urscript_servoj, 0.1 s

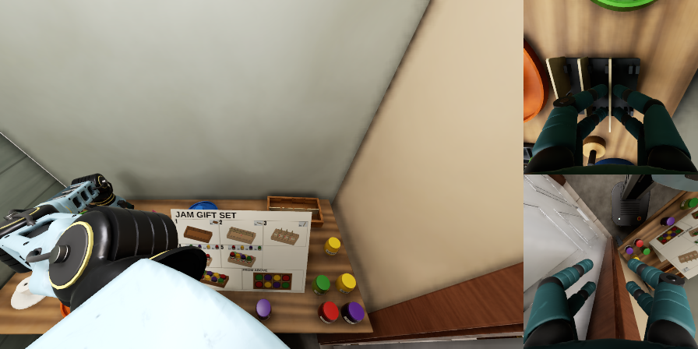R joints 19 133 25 131 -30 92 134, 260 -228 497, 0 0 -100, 0 100 0, 45, tips 19 -31 131, 19 30 131, -19 30 131, -19 -30 131. L joints 122 127 -133 52 -96 66 -19, 42 734 53, 0 0 -100, 68 74 0, 6, tips 18 10 131, 19 -12 131, -19 -12 131, -19 11 131. Torso joints 843. Base. Head 40 45. Camera 113 53 707, 54 45 -71, 64 -77 0
servoj([0.3283, 2.3138, 0.4332, 2.2795, -0.5192, 1.5981, 2.3395]) # right
rq_move(152) # right
set_thumb([0.019, -0.031, 0.131]) # right
set_index([0.019, 0.030, 0.131]) # right
set_middle([-0.019, 0.030, 0.131]) # right
set_ring([-0.019, -0.030, 0.131]) # right
servoj([2.1356, 2.2142, -2.3135, 0.9145, -1.6819, 1.1592, -0.3249]) # left
rq_move(241) # left
set_thumb([0.018, 0.010, 0.131]) # left
set_index([0.019, -0.012, 0.131]) # left
set_middle([-0.019, -0.012, 0.131]) # left
set_ring([-0.019, 0.011, 0.131]) # left
set_torso([0.843])
set_base([0.000, 0.000, 0.0000])
set_head([0.6977, 0.7849])

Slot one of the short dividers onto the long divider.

set_index([0.019, 0.031, 0.131]) # right
set_middle([-0.019, 0.031, 0.131]) # right
set_ring([-0.019, -0.031, 0.131]) # right
servoj([2.1582, 2.2099, -2.3361, 0.8920, -1.6808, 1.1495, -0.3347]) # left
rq_move(255) # left
set_thumb([0.018, 0.005, 0.131]) # left
set_index([0.019, -0.008, 0.131]) # left
set_middle([-0.019, -0.008, 0.131]) # left
set_ring([-0.019, 0.006, 0.131]) # left
set_base([0.000, 0.000, -0.0001])
